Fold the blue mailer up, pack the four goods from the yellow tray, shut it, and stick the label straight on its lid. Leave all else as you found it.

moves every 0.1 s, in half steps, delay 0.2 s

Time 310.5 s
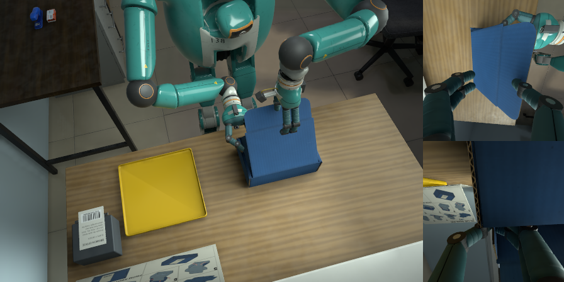C561 R512725363519507402598497519000t500493644i512506646m488508646e437692396 L540693368502600494478506597064t500541646i512460647m488460646e595652417

L497534519500500500500
Rt500522487i500476486 L499534511t500502500
L499538506
L500538504
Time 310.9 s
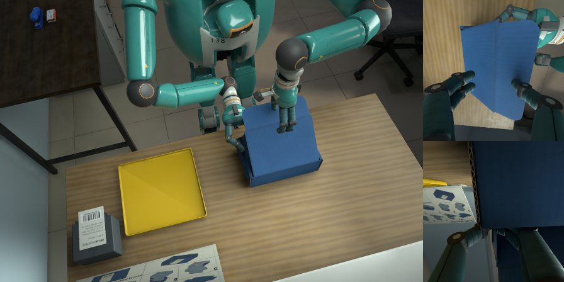C561 R512725363519507402598498519000t500493644i512506646m488508645e437693396 L540699372501600494478506597063t500540645i512460647m488460646e598654419

L500536500t500501501
L502532496496500498500
L503530495494500499500
L501526494489500499500t500502501
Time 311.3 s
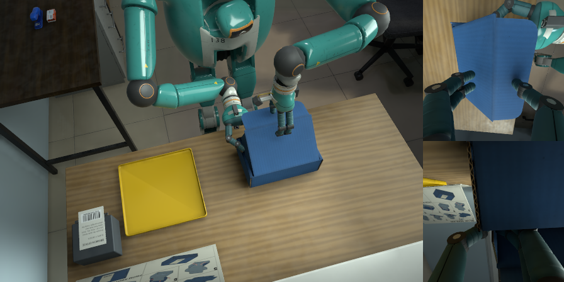C561 R512725363519506402598498519000t500493644i512506646m488508645e437693396 L539706373501600494478506597064t500541645i512460647m488460646e598658419

L502522492488500498500
L503514495490500497500
hold
Lt500501500
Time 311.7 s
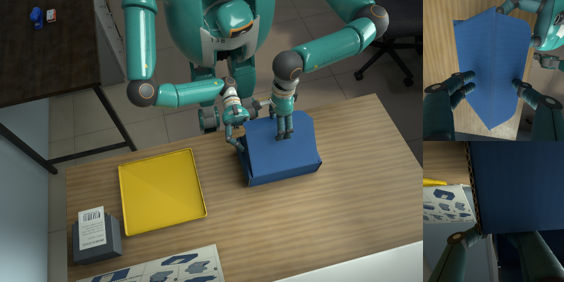C561 R512725363519506402598498519000t500493644i512506646m488508645e437692396 L540710372502599489478512597064t500541646i512460647m488460646e599660420

hold
Rt500517491i500481490m500487494
Rt500506497i500493497m500495498
Rt500499500i500501500m500501500
Rt500498500i500502500m500502500 Lt500499500
Rt500497500i500503500m500503500
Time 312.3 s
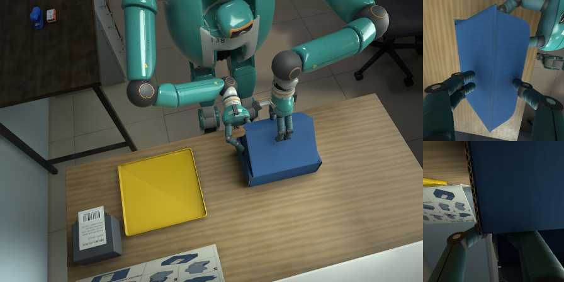C561 R512725363519506402598498519000t500492644i512507646m488508646e437692396 L540710371503599487478513597065t500542646i512460647m488460646e599660420

Rt500496500i500504500m500504500 Lt500499500
Rt500495500i500506499m500505500
Ri500505500m500503501 Lt500499500
Rt500497500
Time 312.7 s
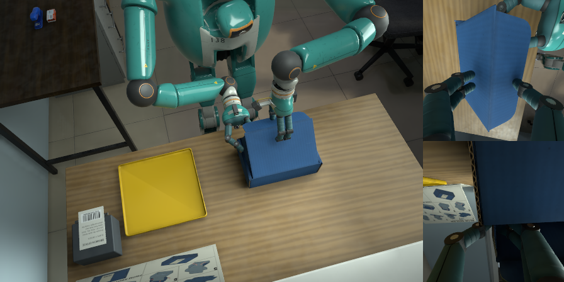C561 R512725363519506402598497519006t500488645i512510647m488512646e437692396 L540711372503599487478513597065t500542646i512460647m488460646e599660420

Rt500498501m500501501 Lt500498500
R500500504
R497500523
R492498545e487530520
R489496555e479544532
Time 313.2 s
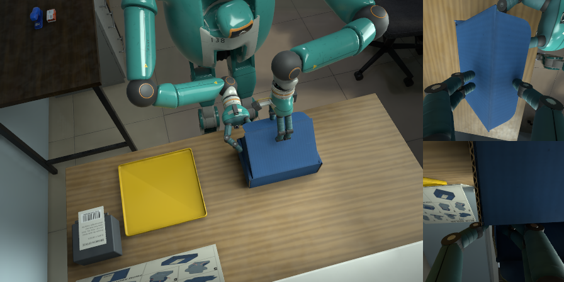C561 R512725364519507402598498519013t500484645i512514646m488515647e437692396 L540711372503599487478513597065t500542646i512460647m488460646e599660420

R485496551500500500500t500497500i500504500m500503500e476542533 Lt500497500
R470494527e455530531
R450494501i500503500e430520531
R442494490e424508526
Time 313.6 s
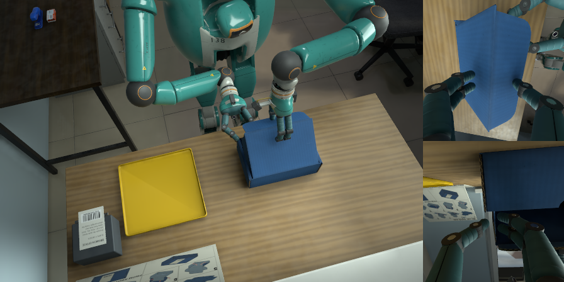C561 R510724374519507402598497519014t500484646i512515646m488515647e433700402 L540711372503599487478513597065t500542645i512460647m488460646e599660420

R443494488502498501500t500496500i500503500m500504500
R452488475514488507500t500490500i500510500m500511500 L501502498
R464482461527476514500
R468478457534472518500 Lt500497500
